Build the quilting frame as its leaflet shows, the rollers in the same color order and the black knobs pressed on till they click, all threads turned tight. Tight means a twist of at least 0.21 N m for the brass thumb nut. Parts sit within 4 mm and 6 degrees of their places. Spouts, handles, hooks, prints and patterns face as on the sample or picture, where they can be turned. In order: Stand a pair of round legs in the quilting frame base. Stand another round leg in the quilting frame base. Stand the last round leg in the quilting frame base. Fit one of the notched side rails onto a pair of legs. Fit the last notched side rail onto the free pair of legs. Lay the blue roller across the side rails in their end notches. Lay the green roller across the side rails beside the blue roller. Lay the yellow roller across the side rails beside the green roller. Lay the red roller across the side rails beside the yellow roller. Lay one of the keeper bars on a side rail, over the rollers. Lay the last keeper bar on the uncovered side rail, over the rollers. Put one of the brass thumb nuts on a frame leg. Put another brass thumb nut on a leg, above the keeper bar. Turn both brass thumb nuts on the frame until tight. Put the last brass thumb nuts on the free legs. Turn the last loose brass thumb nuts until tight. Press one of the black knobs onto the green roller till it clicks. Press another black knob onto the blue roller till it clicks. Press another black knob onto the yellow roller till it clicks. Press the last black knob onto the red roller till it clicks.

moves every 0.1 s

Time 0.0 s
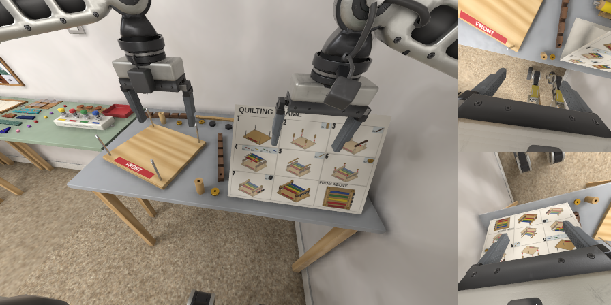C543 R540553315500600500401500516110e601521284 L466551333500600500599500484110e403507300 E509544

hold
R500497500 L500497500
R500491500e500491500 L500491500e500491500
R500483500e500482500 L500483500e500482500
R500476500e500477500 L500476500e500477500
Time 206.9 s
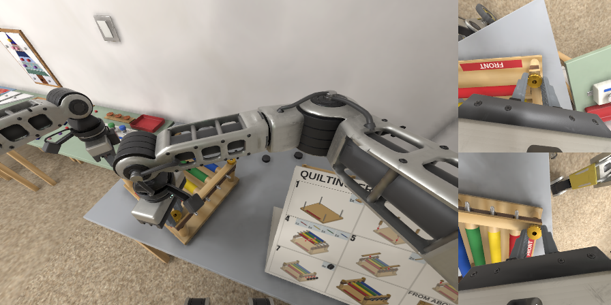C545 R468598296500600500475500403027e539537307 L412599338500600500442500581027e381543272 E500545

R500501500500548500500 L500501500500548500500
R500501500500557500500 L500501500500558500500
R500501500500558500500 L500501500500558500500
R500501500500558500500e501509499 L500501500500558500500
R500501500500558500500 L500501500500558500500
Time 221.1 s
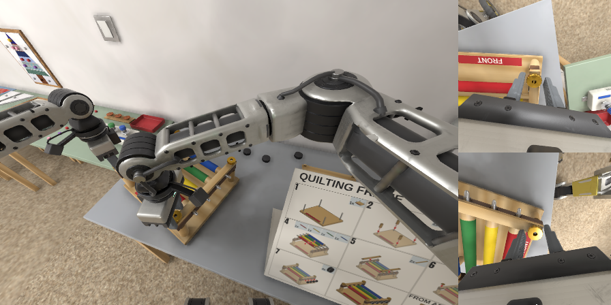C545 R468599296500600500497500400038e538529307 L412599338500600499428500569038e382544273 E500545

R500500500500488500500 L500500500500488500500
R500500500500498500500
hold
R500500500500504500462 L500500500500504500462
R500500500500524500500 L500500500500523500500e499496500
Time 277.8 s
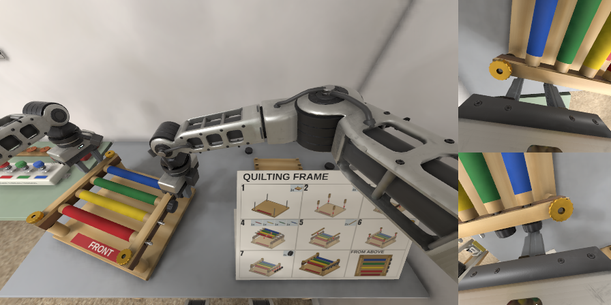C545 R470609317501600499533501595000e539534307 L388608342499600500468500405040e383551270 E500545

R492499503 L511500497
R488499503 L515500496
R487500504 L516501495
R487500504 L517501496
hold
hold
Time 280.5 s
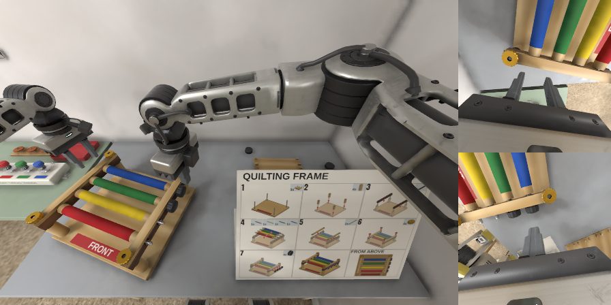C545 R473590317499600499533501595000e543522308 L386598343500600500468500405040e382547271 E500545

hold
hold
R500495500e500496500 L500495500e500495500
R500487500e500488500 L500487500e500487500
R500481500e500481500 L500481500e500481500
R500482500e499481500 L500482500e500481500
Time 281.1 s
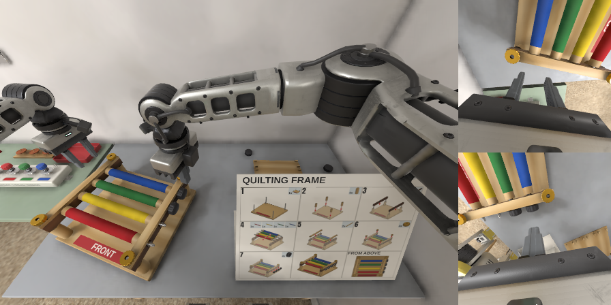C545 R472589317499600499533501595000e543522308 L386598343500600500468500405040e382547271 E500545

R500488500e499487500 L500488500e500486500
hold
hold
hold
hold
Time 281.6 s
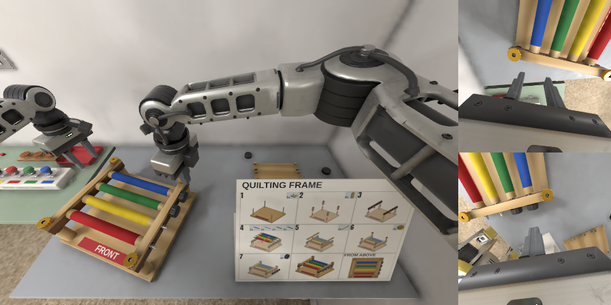C545 R472590317499600499533501595000e543523308 L386598343500600499468499405040e382547271 E500545

hold
B498500507
B496500522
R499500499 B494500540
B492500554
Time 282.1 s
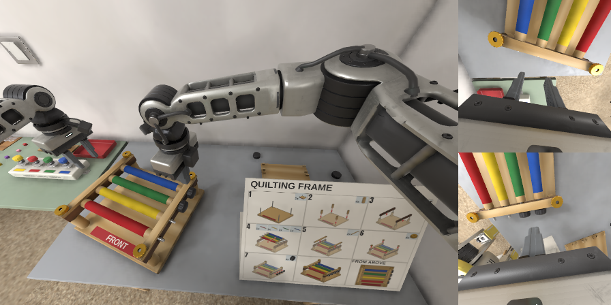C545 R472590316499600499532501595000e545523307 L386598343500600499468499405040e383547274 E500545

L499500499 B490499562
B490499564
R500499499 L500499499 B491499560
L500500500 B492500551
R500500501 B494500537
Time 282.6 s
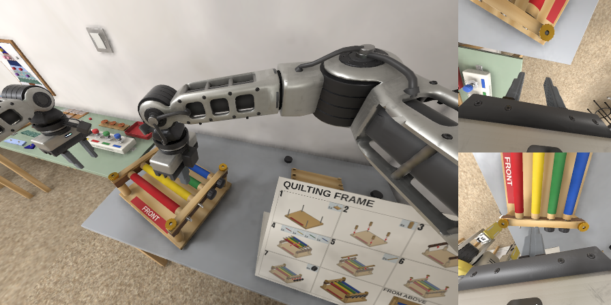C545 R472590316500600499533501595000e544523308 L386598342500600500468500405040e382547273 E500545

L501500501 B497500520
hold
L502500502
R501500500
hold
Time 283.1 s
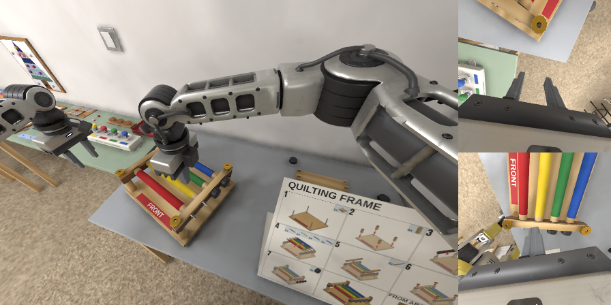C545 R472590316499600499532501595000e543523308 L386598343500600500468500405040e382547271 E500545

R500500500
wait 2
R500497500500500500540
R500484500500500500540
R501468500500500500540
R505454500500500499525
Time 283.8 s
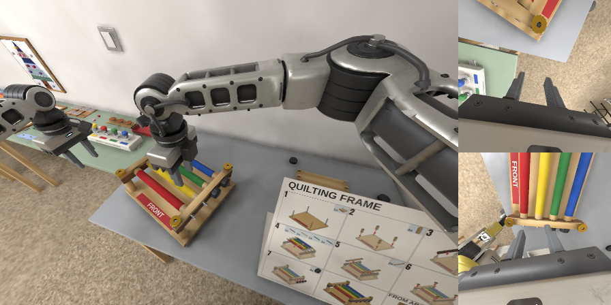C545 R473583317499600499533501595040e544519308 L386598343500600500468499405040e382547271 E500545

R511448501
R527456502499500498500
R545469503498500496500
R557484504498500494500
R561495504498500493500
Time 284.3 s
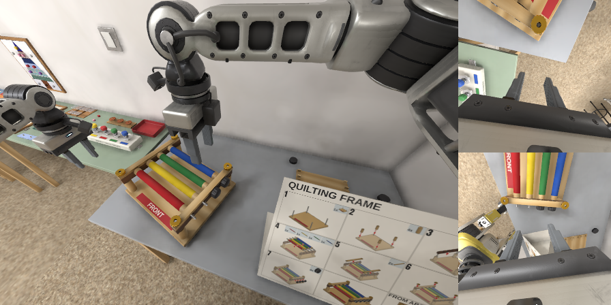C545 R490563318505600498533501595052e559509306 L386598343500600500468500405040e382547271 E500545

R562500504498500493500
R563501505498500494500
R563501505497500494500
R562500504497500493500
R562500504498500493500e541500483
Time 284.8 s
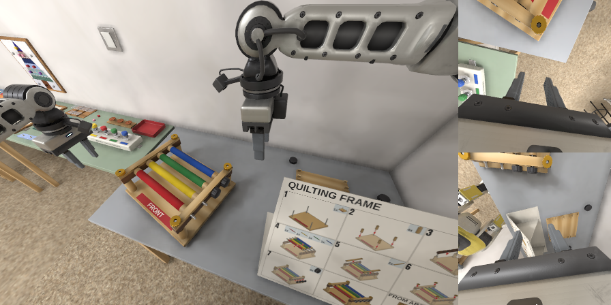C545 R524563320516599493533501594052e584509301 L386598343500600500468500405040e382547271 E500545

R562500504498500494500e540499480
R562500504498500494500e537493476
R561500504498500493500e533493475
R561499505498500493500e530496475
R562500505498500494500e527495474
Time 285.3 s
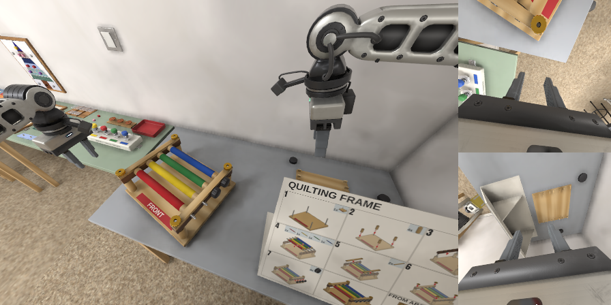C545 R557563321527596490533501594052e603507288 L386598343500600500468500405040e382547271 E500545

R562500505498500494500e526499474
R561499504499500494500e524505476
R561499504498500493500e521507478
R562499505498500493500
R562499505498500493500
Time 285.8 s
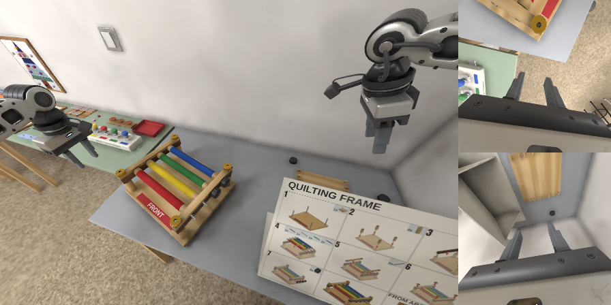C545 R591563323537592486533501594052e616510275 L386598343500600500468500405040e382547271 E500545

R561499505499500494500
R561499505499500494500
R562499505498500493500
R562499505498500493500e506503490
R561500505499499493500e505502491
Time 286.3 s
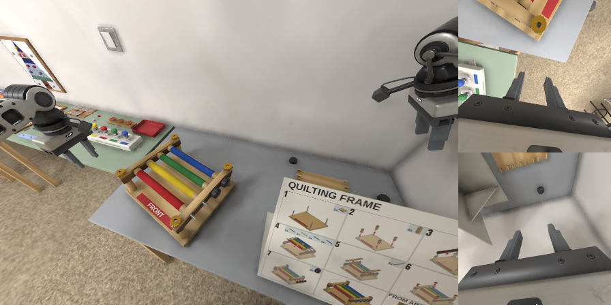C545 R624562325547587483533501594052e622514266 L386598343500600500468500405040e382547271 E500545

R559507506499499494500e504507495
R554517505499500494500
R540534504499500495500
R523549503
R509558503
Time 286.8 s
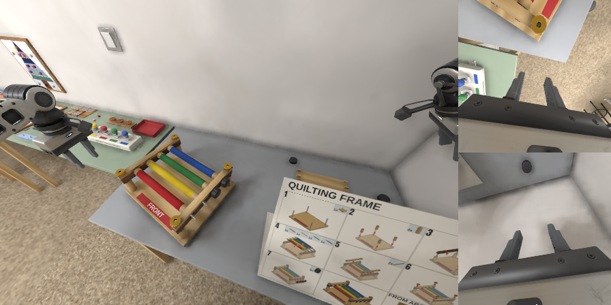C545 R649576327554582481533501594052e623519266 L386598343500600500468500405040e382547271 E500545

R502560502
R499561501
R499561501
R499560501
R499557500
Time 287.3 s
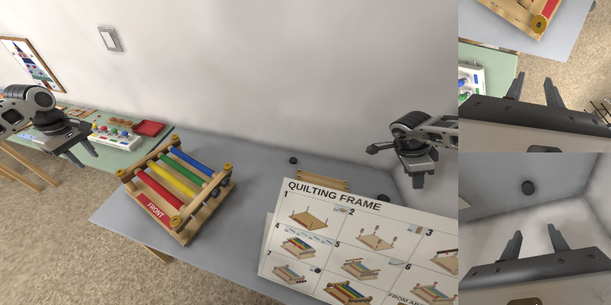C545 R649609327554582481533500594052e620530274 L386598343500600500468499405040e382547271 E500545

R499548500
R500536500
R500519501
hold
hold
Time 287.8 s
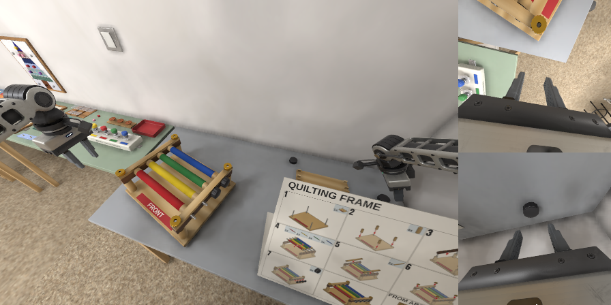C545 R649625327554582481533500594052e616538279 L386598343500600500468499405040e382547271 E500545

hold
R500500500
hold
R500508499
R501522499
R501529500
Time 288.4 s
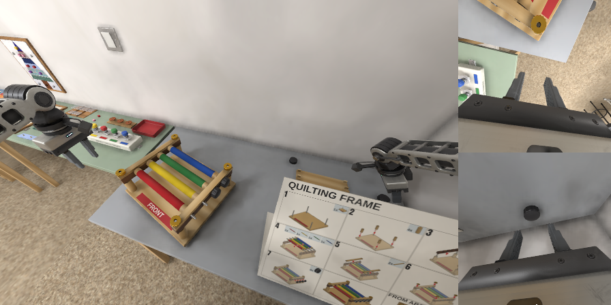C545 R649629327554582481533500594052e615541280 L386598343500600500468500405040e382547271 E500545

R500527500
R499518500
R500508500
hold
hold
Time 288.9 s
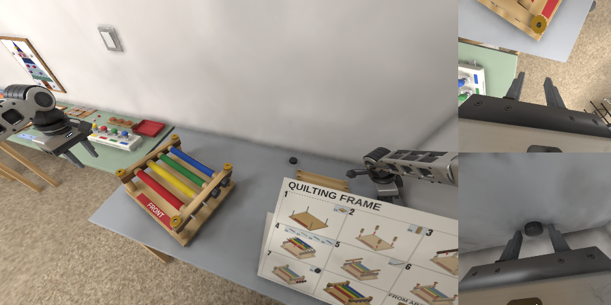C545 R649637327554582481533500595052e611546282 L386598343500600500468500405040e382547271 E500545

hold
R500500500500500499460
R500500500500500499460
R499500500500500500460
R500500499500500500490
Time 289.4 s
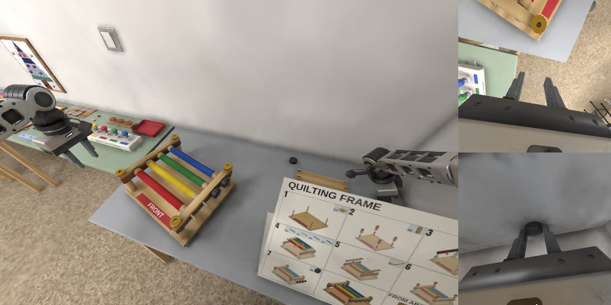C545 R649637327554582481533500595033e611546282 L386598343500600500468499405040e382547271 E500545

R499492500500500501490
R496478501500500501490
R484469505501500503500
R465469509502500506500
R451471513502500508500
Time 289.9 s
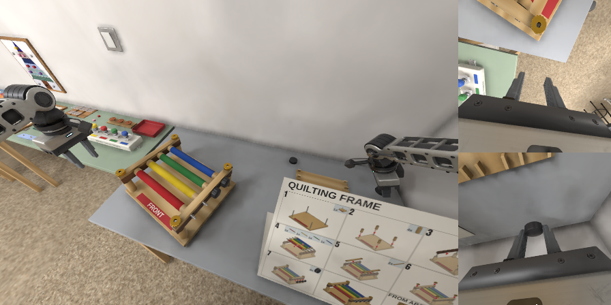C545 R639625330549586484532500595033e615538279 L386598343500600500468499405040e382547271 E500545

R447473514502500508500
R446473514503500509500
R446474514503501509500
R447474514503501509500
R446474515503500509500
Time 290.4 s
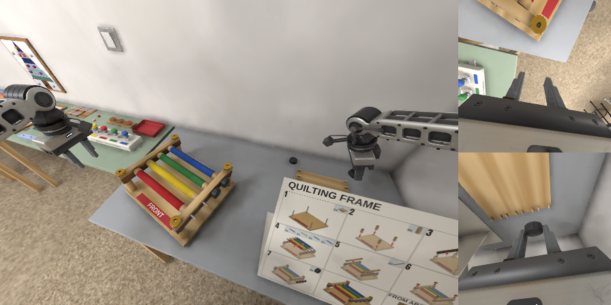C545 R610610338535593489533499594033e614531281 L386598343500600500468499405040e382547271 E500545

R446473515503500509500
R446473514502500509500e487489514
R447474514502500509500e486487514
R447474515503500509500
R446473514503500509500
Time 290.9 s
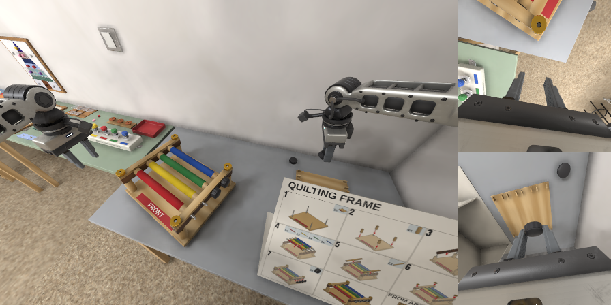C545 R581596346519598494533500595033e608526289 L386598343500600500468499405040e382547271 E500545

R446473514503500510500
R447473514503500509500
R448473514503500509500
R453476513503500508500
R462482510502500507500
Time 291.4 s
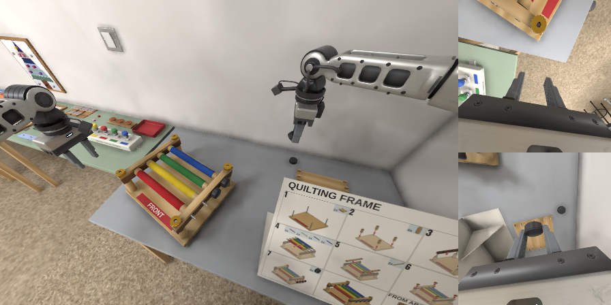C545 R554582353503600499533500595033e597522297 L386598343500600500468499405040e382547271 E500545

R475488507501500504500
R489495503501500502500
R498499500
hold
hold
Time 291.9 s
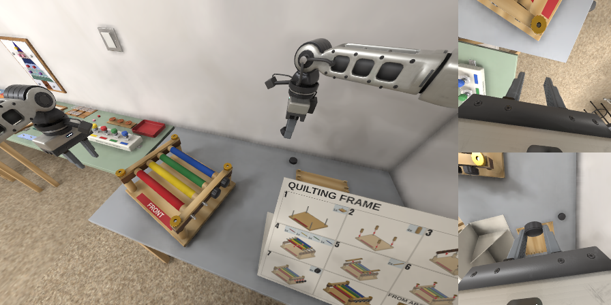C545 R549580355500600500533500594033e594521298 L386598343500600500468499405040e382547271 E500545

hold
B500500499
B497500490
B491500474
L501499500 B485501457
R502499499 L502499500 B480501444
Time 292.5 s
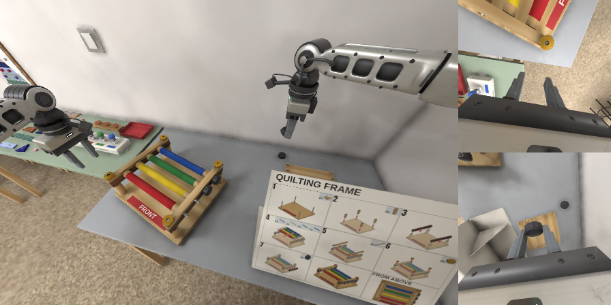C545 R549580354500600500533500594033e592521301 L386598343500600500468499405040e381547270 E500545

B478501437
R501500500 L501500500 B478501436
B481501442
B485501454
B490501471
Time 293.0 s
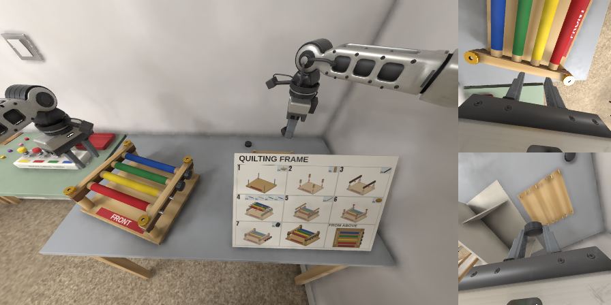C545 R549580355500600500533500594033e593521300 L386598343500600499468499405040e381547271 E500545

R498500500 L498501500
R498500501
L498501500
L500500500
R500500499
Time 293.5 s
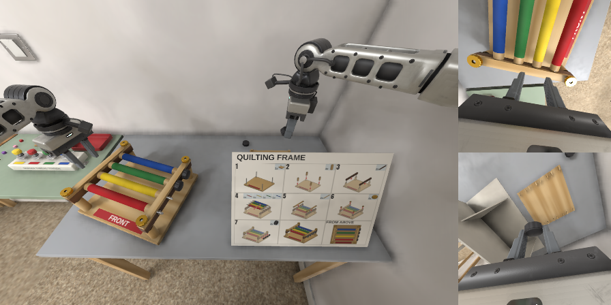C545 R549580355500600500533500594033e594521299 L386598343500600500468499405040e382547271 E500545

hold
hold
R500497500
R500484500 L499501500
R497469499500500501500 L497503501
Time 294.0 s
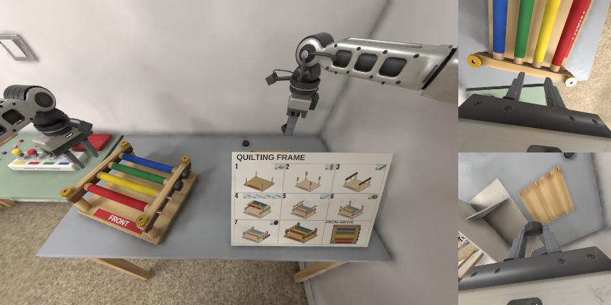C545 R549575355500600500533500594033e594520298 L385599343500600500468499405040e382547271 E500545

R485459493501500504500 L496505501
R472458487503500508500 L496505501
R458470481504501513500 L495505501
R447486476504501516500 L494506501
R443496474504500517500 L494507502500501500500
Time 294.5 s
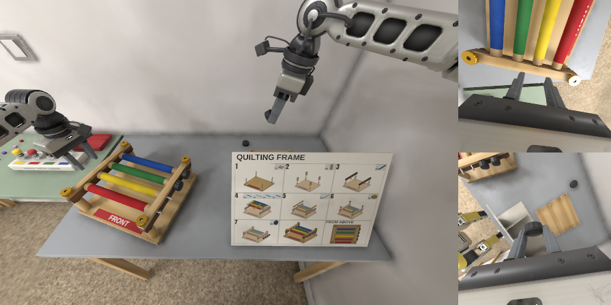C545 R528560346480598507534500594033e595515297 L383602344500600500468500405040e382548272 E500545

R442498474505500518500e502505500 L494508502
R442499473505501519500 L493508502
R442498473505501519500 L492508502
R441499474505500518500 L493509502
R441498474505500518500 L494509502
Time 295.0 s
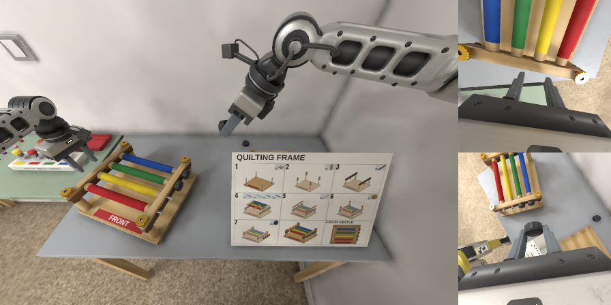C545 R497559332449585516534502594033e593519299 L379606345500600499467499406040e384549273 E500545

R442498473505501519500 L495509502
R443498473505501519500 L496508501501501500500
R444502473505500518500e475512512 L497508500
R446508475505500517500e473517512 L498507500500500500500
R458525480504500514500e476532509 L500507501e502504501
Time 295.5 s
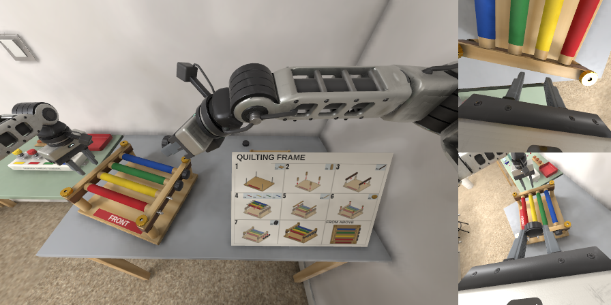C545 R467560318425562524534504594033e582525305 L378610345500600500466500406040e384550274 E500545

R472543487502500509500 L500506501e502502501
R486554494501500505500 L500505500e501500500
R495560498 L500507500
R500561500 L500507500
R501561501e499541488 L501506500
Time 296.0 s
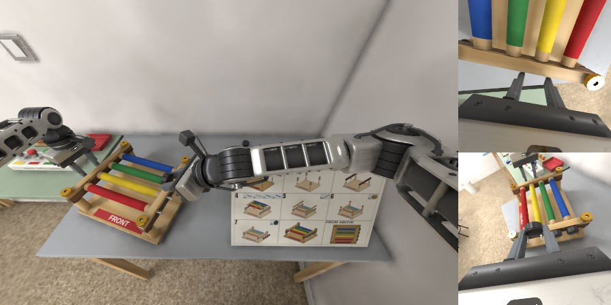C545 R461591315422557524533506594033e576550304 L378614345500600500466500406040e385552274 E500545

R501560501e497537487 L500505500
R501558500e497535485 L500505500
R501549500e497529486 L500504500
R500536499e497524487 L500504500
R500519500
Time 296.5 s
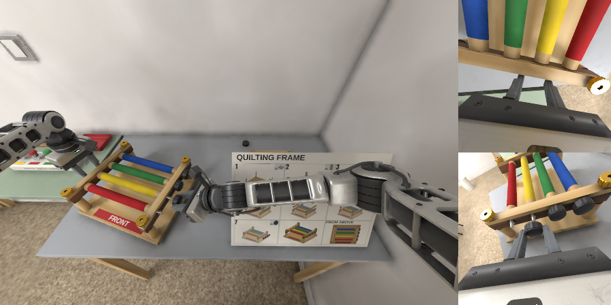C545 R462617315422557524533505594033e574567296 L378617345500600500466500406040e386553274 E500545

hold
R500500500
hold
R499500500
R493499503 L501500499
R487499506500499501500 L503500497500499500500
R486499506 L504500496
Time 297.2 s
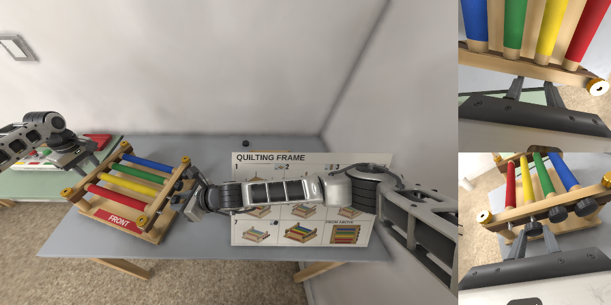C545 R459617316421557524533506594033e571568297 L378617345500600500467500406040e385553274 E500545

R489500504 L504500496
R491499503 L505500497
R493499502 L507500497
R492499502501500500500 L510500497
R490499503 L512500496
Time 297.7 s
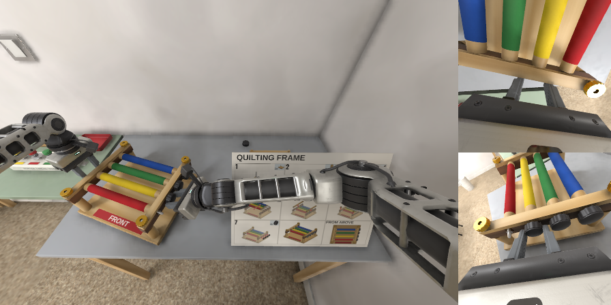C545 R455617318422558524533505594033e568568297 L379617344498600501468500405040e384553272 E500545

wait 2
L513500497
hold
R491499502 L512500497
R495499501 L508500498
R499499499 L503500500
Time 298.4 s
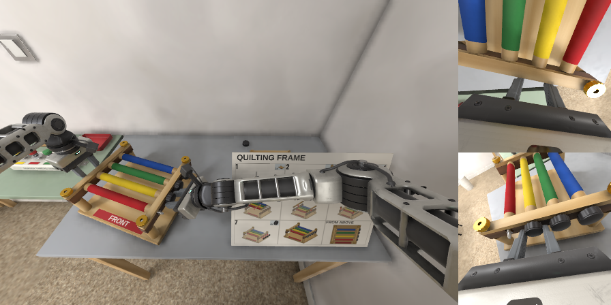C545 R456617318422558524533505594033e568568297 L379617344499600501468500405040e384553272 E500545

R501499499 L501500500499500498500
R503499499 L499500501
R503499499
hold
hold
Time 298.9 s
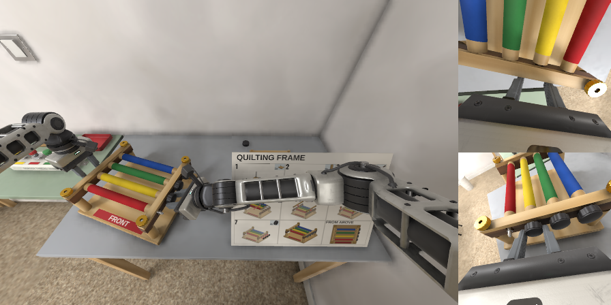C545 R456617317422557524533505594033e569568297 L378617344500600500468500405040e385553273 E500545

R500499500500500501510
R500499500500500501507
hold
hold
R502499499
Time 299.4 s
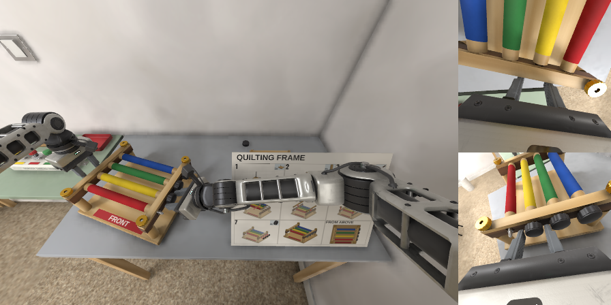C545 R456617317421557524533505594040e569569297 L378617344500600500468500405040e385553273 E500545

R510493497e511493502 L498499504
R518485493 L496498509
R517473485 L497495514
R511464477 L499493518
R504457474e508489504 L500490522
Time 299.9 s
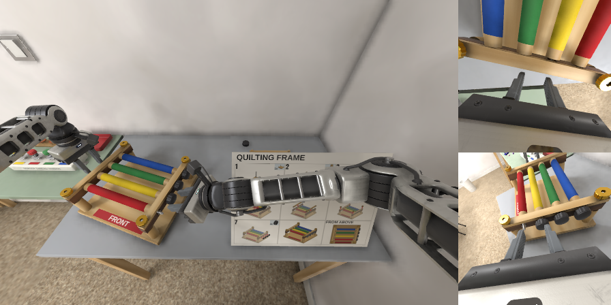C545 R463603310421557524533505594040e577565297 L377614351500600500468500405040e389552279 E500545

R501455477e502483509 L500488520
R500453489 L500487504
R500451501 L499487486
R499453514 L499490478
R499458523e501460512 L500493481
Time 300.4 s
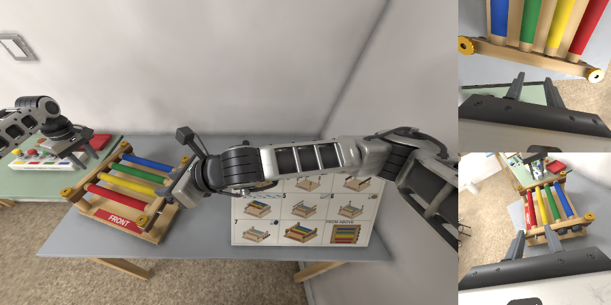C545 R463578309421557524533505594040e578551303 L377608349500600500468500405040e387550278 E500545

R500467523e501466508 L500495485
R500475517 L500496489
R500487509 L500498494
L500500498
R500500501
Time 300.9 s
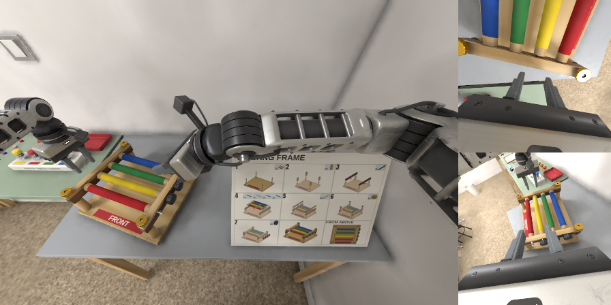C545 R463569315421557524533505594040e578541305 L377607344500600500468500405040e383549272 E500545

hold
hold
hold
R500501501
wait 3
Le499497501
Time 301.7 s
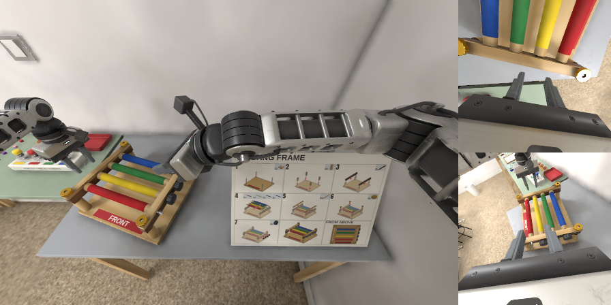C545 R463569315421557524533505594040e578541305 L377607344500600500468500405040e383549273 E500545

Le497490501
Le496486501
Le497487502
Le497485501
Le498487502
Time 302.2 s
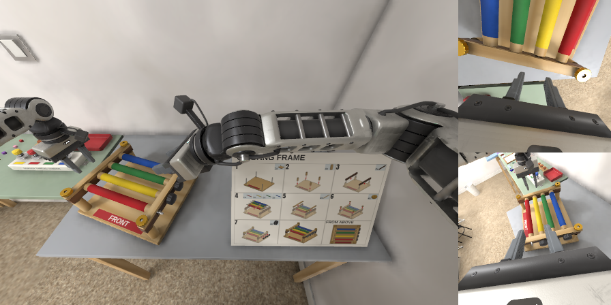C545 R463569315421557524533505594040e578541305 L377607345500600500468500405040e382543273 E500545

Le498487501
Le499487502
Le500487503
R500500500 Le500487502
Le500488502
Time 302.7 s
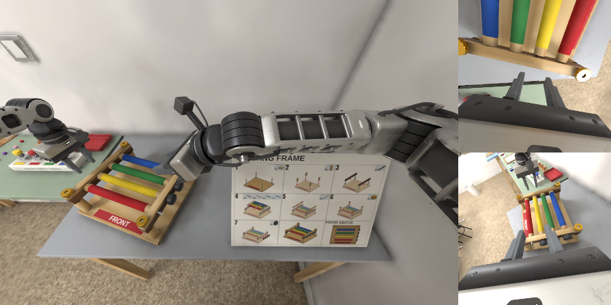C545 R463570315421557524533505594040e578541305 L377607345500600500468500405040e382536274 E500545

Le501487504
Le501487503
Re501501500 Le502488504
Re500500500 L500500500e503488504
Le503488504
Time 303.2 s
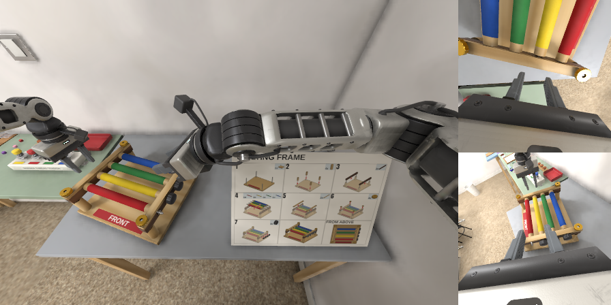C545 R463569315421557524533505594040e578541305 L377606344500600500468500405040e382529276 E500545

hold
hold
hold
hold
B501500502
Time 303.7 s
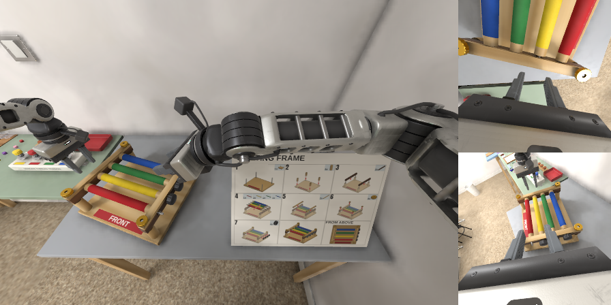C545 R463570315421557524533505594040e578541305 L377607345500600500468500405040e383528277 E500545

B504500511
B510500527
L498501500 B515501545
R498501501 L498501500 B520501557
R498500500 B522501563
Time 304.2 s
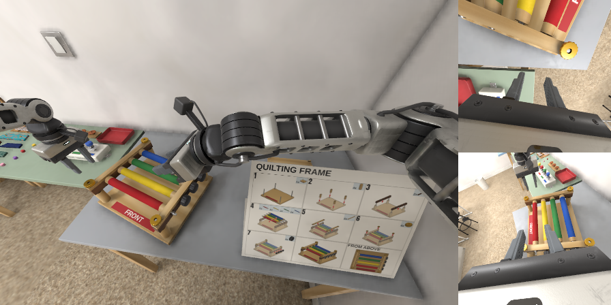C545 R463570316421557524533505594040e580541302 L377607344500600500468500405040e384528278 E500545

R499500499500499500500 L500500499 B522501562
B519501555
R500500500 B514501542
R501500500 L501499501 B508500525
hold
